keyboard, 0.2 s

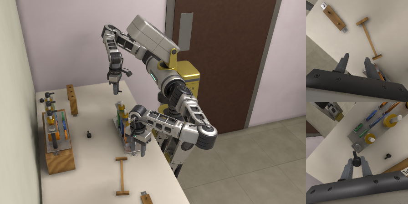R -178 931 1484, 0 100 1, -15 1 -99, 23. L -35 960 1025, 0 100 -1, -83 1 56, 47. Base. Camera 1983, 2 56 83, 100 -3 0

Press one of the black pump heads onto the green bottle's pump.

R> d14 r16 s35 q15 x11
